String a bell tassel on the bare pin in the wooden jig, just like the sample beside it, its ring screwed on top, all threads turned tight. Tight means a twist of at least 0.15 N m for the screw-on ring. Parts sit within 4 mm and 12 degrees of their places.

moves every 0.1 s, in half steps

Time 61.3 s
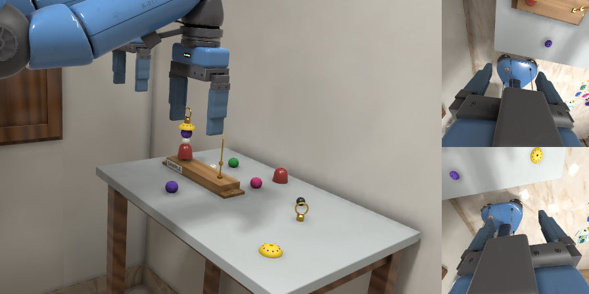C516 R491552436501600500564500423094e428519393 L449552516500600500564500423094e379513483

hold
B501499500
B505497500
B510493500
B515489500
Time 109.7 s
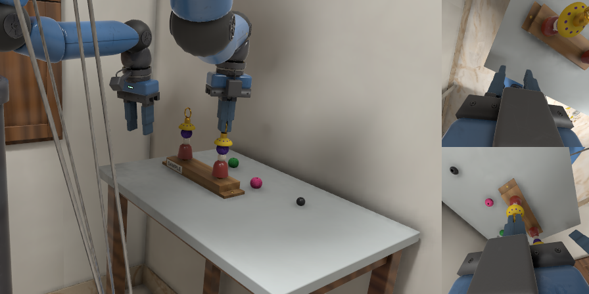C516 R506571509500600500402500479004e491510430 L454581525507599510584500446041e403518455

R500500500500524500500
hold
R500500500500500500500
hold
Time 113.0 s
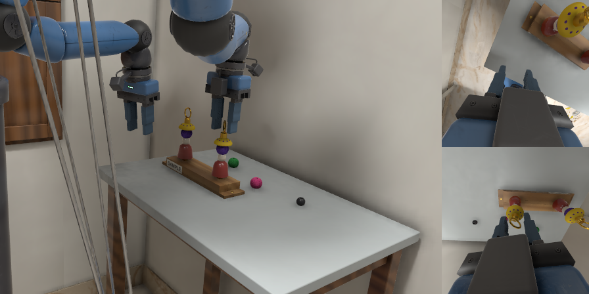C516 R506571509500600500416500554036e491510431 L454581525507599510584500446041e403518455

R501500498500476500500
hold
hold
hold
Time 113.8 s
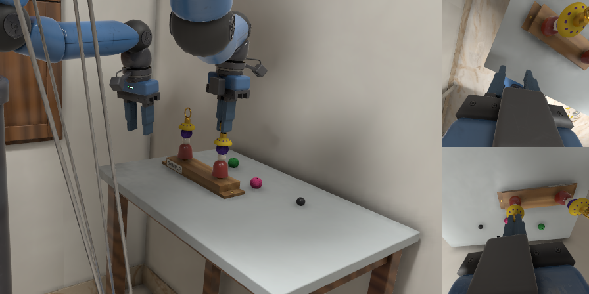C516 R506571509500600500440500580004e491510430 L454581525507599510584500446041e403518455

R500500500500616500500
R500500500500616500500
R500500500500616500500
R500500500500616500500
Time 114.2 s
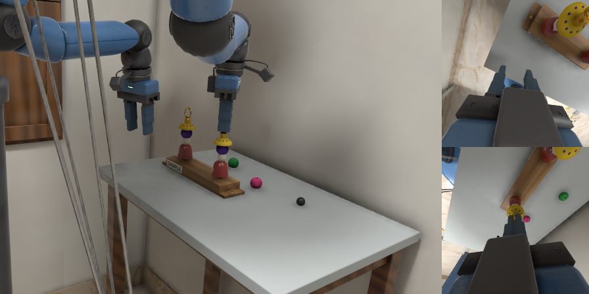C516 R506571509500600500523500597004e491510430 L454581525507599510584500446041e403518455

R500500500500616500500
R500500500500616500500
R500500500500618500500
R500500500499618502500
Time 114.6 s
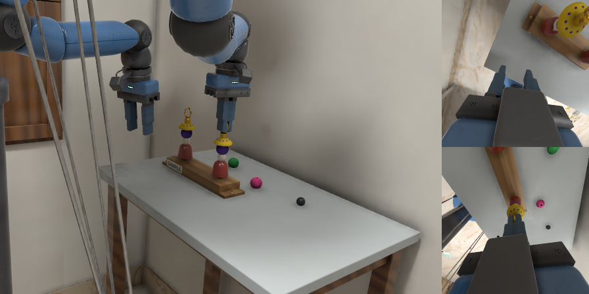C516 R506571509500600500590500544004e491510430 L454581525507599510584500446041e403518455

R498500499499616502500
R498500499500616500500
R498500499500616500500
R500500500499616502500
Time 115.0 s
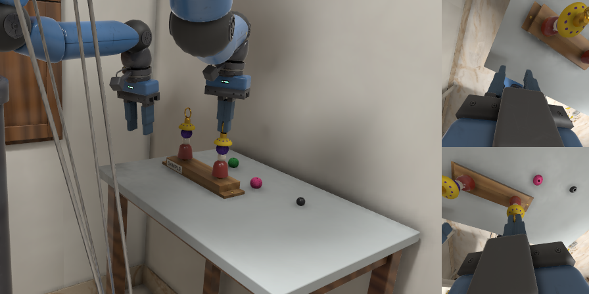C516 R506572509500600500591500459004e491510430 L454581525507599510584500446041e403518455

R500500500499616502500
R498500499500616500500
R498500499500616500500
R500500500499618502500
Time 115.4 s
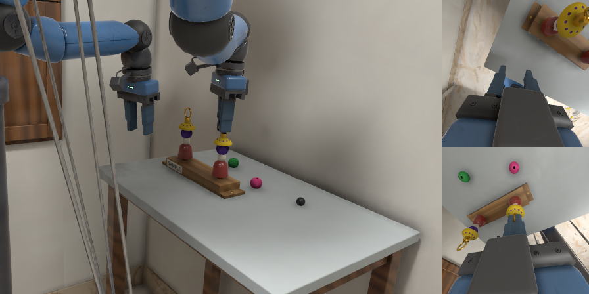C516 R506572509501600500527500404004e491510430 L454581525507599510584500446041e403518455

R500500500499618502500
R498500499500616500500
R498500499500616500500
R500500500502616501500
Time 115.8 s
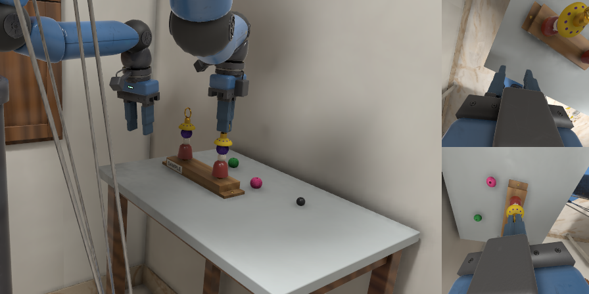C516 R506572509501600500442500418004e491510431 L454581525507599510584500446041e403518455

R500500500501616503500
R500500500500616500500
R497500501500610500532
R498500499500568500500
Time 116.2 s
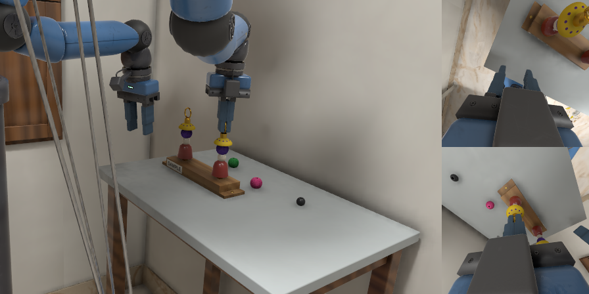C516 R506572509500600500401500485004e491510431 L454581525507599510584500446041e403518455

R500500500500524500500
hold
R500498500
hold
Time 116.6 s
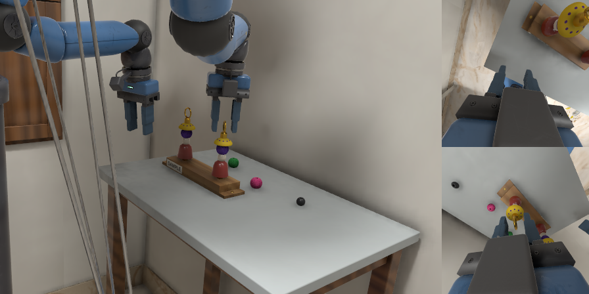C516 R506572509500600500401500490036e491510431 L454581525507599510584500446041e403518455

hold
hold
R500500500500452500500
R500500500502402501500
R500500500502384501500
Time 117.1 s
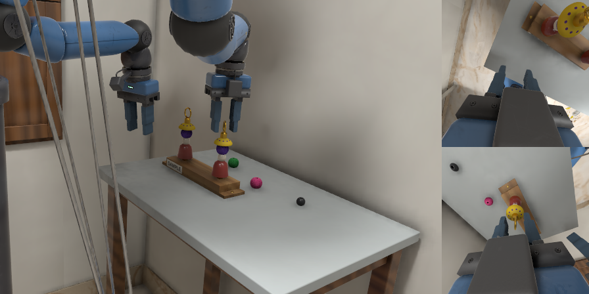C516 R506572509500600500411500455036e491510430 L454581525507599510584500446041e403518455

R500500500500384500500
R500500500500384500500
R500498500500384500500
R500498500500384500500
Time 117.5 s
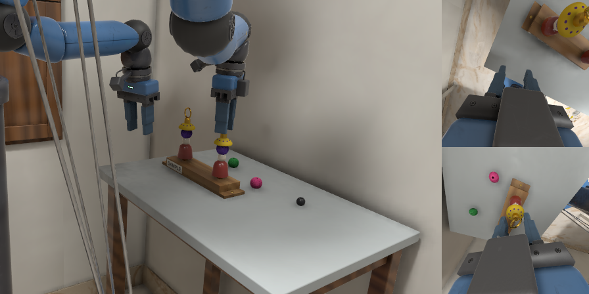C516 R506572509500600500477500403036e491510430 L454581525507599510584500446041e403518455

R500500500500384500500
R500500500500384500500
R500500500500384500500
R500500500500384500500
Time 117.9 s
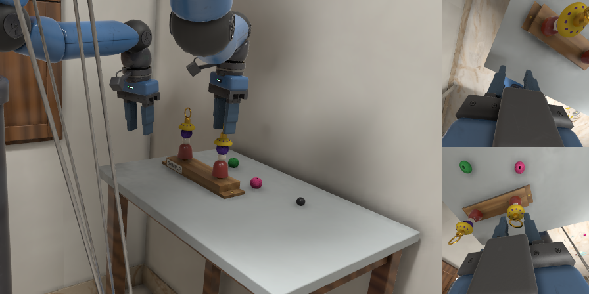C516 R506572509500600500560500420036e491510430 L454581525507599510584500446041e403518455

R500500500500384500500
R500498500500384500500
R500498500500384500500
R500500500500384500500
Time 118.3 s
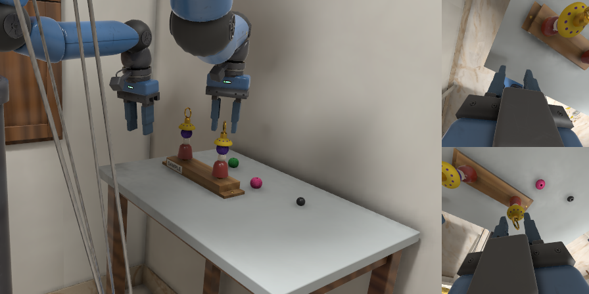C516 R506571509500600500600500496036e491510431 L454581525507599510584500446041e403518455

R499500497500382500500
R500500500500384500500
R500500500500384500500
R500498500500384500500
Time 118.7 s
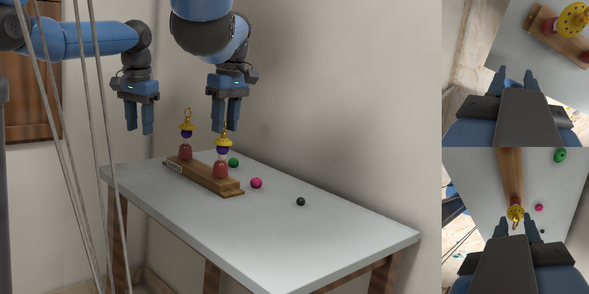C516 R506572509500600500567500574036e491510431 L454581525507599510584500446041e403518455

R500498500500384500500
R500500500500384500500
R500500500502384501500
R500500500502384501500
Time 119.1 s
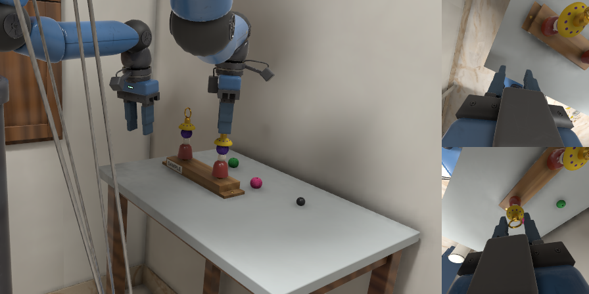C516 R506572509500600500485500599036e491510431 L454581525507599510584500446041e403518455

R501500498500384500464
R499500497500384500500
R498498499500390500500
R500500500500432500500
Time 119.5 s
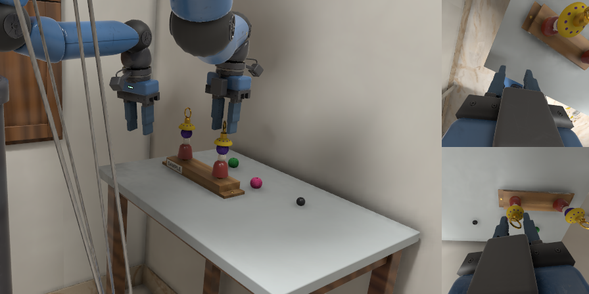C516 R506572509500600500415500553026e491510430 L454581525507599510584500446041e403518455

R500500500500476500500
R500500500
hold
hold
hold
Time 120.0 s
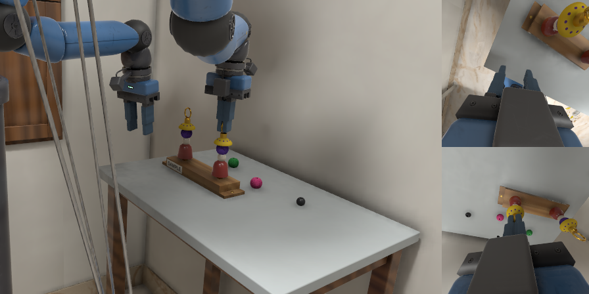C516 R506572509500600500410500544004e491510431 L454581525507599510584500446041e403518455

R500500500500550500500
R500500500500598500500
R500500500500614500500
R500500500500616500500
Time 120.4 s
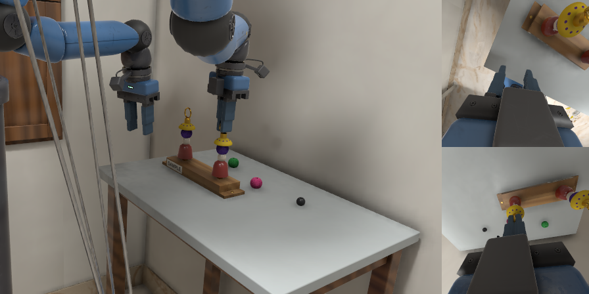C516 R506572509500600500449500586004e491510431 L454581525507599510584500446041e403518455

R500500500500616500500
R500500500500616500500
R500500500500616500500
R500500500500616500500
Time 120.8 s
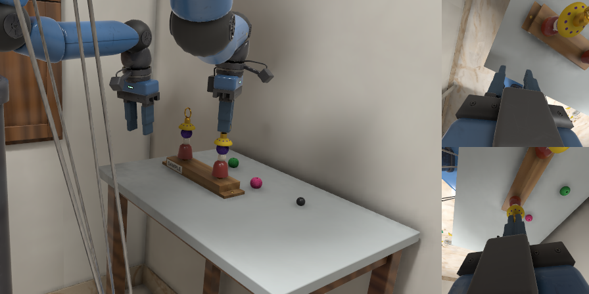C516 R506572509500600500534500594004e491510430 L454581525507599510584500446041e403518455

R500500500500618500500
R498500499500618500500
R498500499500616500500
R500500500500616500500
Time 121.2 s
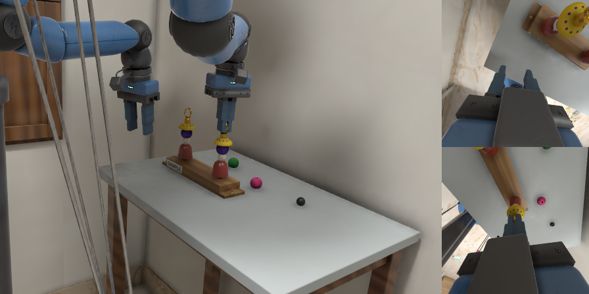C516 R506572509500600500594499534004e491510430 L454581525507599510584500446041e403518455

R500500500499616502500
R500500500499616502500
R500500500500616500500
R498500499500616500500
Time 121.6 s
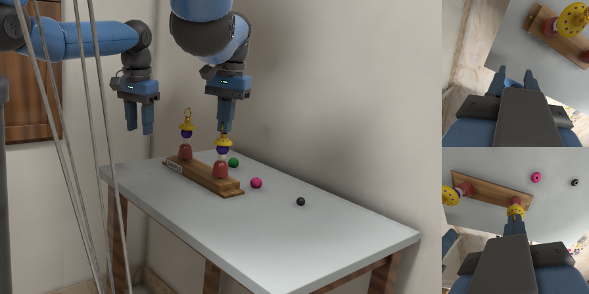C516 R506572509500600500586500449004e491510430 L454581525507599510584500446041e403518455

R498500499500616500500
R500500500499616502500
R500500500499616502500
R498500499500618500500
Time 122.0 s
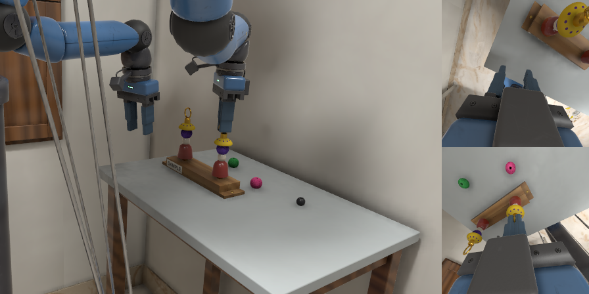C516 R506572509500600500516500401004e491510431 L454581525507599510584500446041e403518455

R498500499500618500500
R500500500499616502500
R500500500499616502500
R498500499500616500500
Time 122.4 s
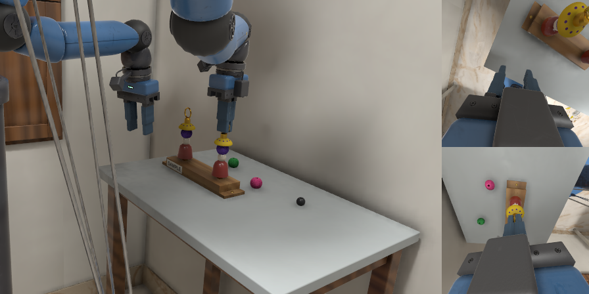C516 R506572509500600500434500425004e491510431 L454581525507599510584500446041e403518455

R498500499500616500500
R500500500500608500532
R500500500500568500500
hold
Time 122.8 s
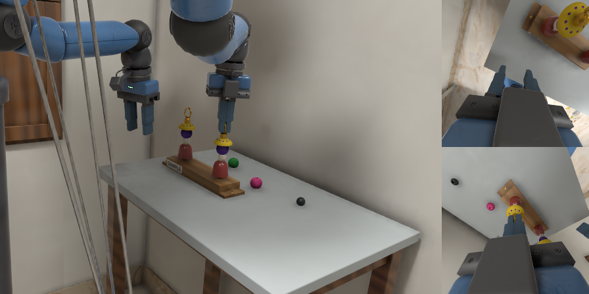C516 R506572509500600500401500488004e491510431 L454581525507599510584500446041e403518455

R500498500500504500500
hold
hold
R500500500
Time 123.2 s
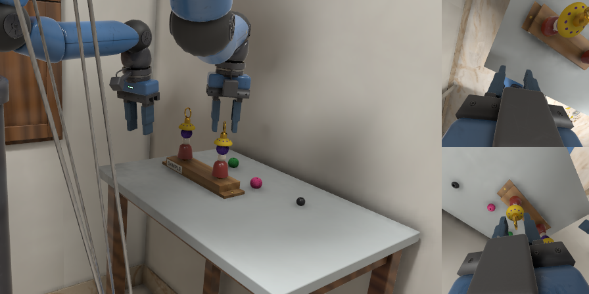C516 R506572509500600500401500490036e491510431 L454581525507599510584500446041e403518455

hold
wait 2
R500500500500452500500
R500500500502404501500
R498500499502388501500
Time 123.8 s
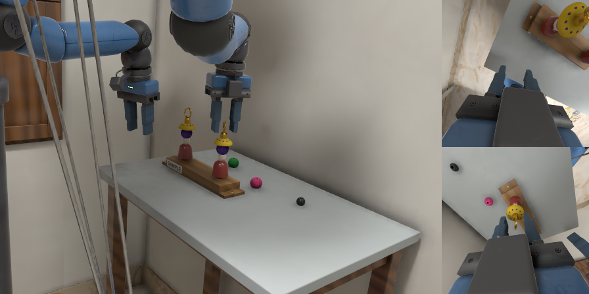C516 R506572509500600500410500456036e491510430 L454581525507599510584500446041e403518455

R498500499500388500500
R500500500500386500500
R500500500500386500500
R500500500500386500500
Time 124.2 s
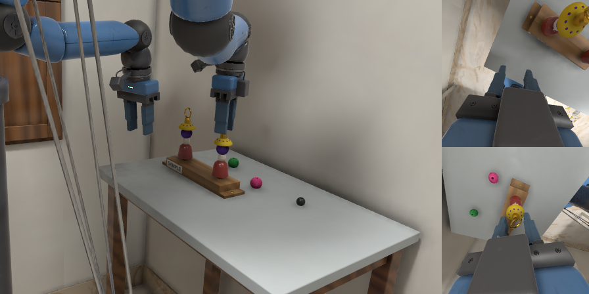C516 R506572509500600500475500403036e491510430 L454581525507599510584500446041e403518455

R500500500500386500500
R500498500500386500500
R500498500500388500464
R500498500500388500500
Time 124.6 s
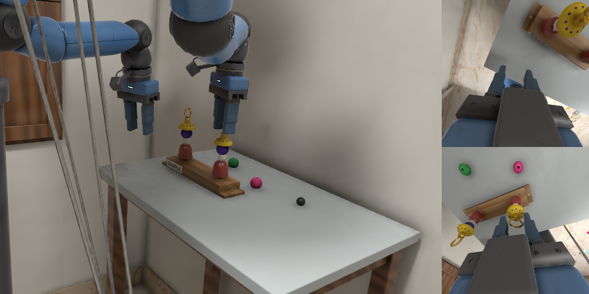C516 R506572509500600500557500418036e491510430 L454581525507599510584500446041e403518455

R500500500500394500500
R500500500500434500500
R500500500500476500500
hold
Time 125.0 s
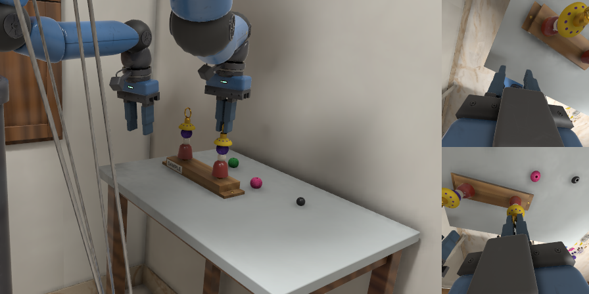C516 R506572509500600500590500456004e491510431 L454581525507599510584500446041e403518455

hold
hold
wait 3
R498500499
hold
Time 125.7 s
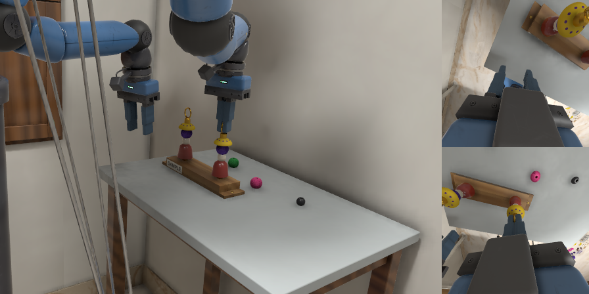C516 R506572509500600500590500456004e491510431 L454581525507599510584500446041e403518455

hold
R498500499499522502500
R498500499499544502500
R498500499500552500500
